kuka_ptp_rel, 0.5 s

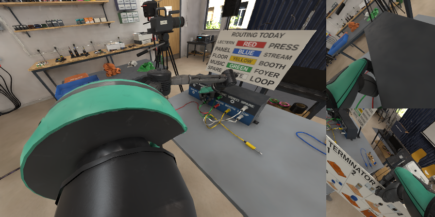R joints 137 45 -123 54 -42 80 141, 581 -330 373, -6 0 -100, 71 70 -4, 0, tips 16 40 125, 21 53 126, 5 51 123, -13 48 122, -27 49 108. L joints 75 63 -77 77 49 -99 118, 504 532 49, 4 1 -100, 26 -96 0, 8, tips 14 -35 124, 23 -58 125, 6 -59 125, -10 -42 56, -22 -41 51. Torso joints 273. Base. Head 69 37. Camera 72 80 479, 23 74 -63, 93 -36 -9

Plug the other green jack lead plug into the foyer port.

R: PTP_REL {A1 0.33, A2 0.38, A3 -0.05, A4 0.57, A5 -0.12, A6 -0.07, A7 0.16}
L: PTP_REL {A1 -1.10, A2 2.63, A3 0.50, A4 4.55, A5 0.93, A6 -1.80, A7 3.35}
L: GRIP(11.4)
L: SET_thumb({thumb_x -3.2, thumb_y 21.1, thumb_z 7.8})
L: SET_index({index_x 1.6, index_y -9.0, index_z 3.4})
L: SET_middle({middle_x 0.8, middle_y -12.0, middle_z 5.1})
SET_base({forward 0.2, left 0.1, turn_left -0.05})
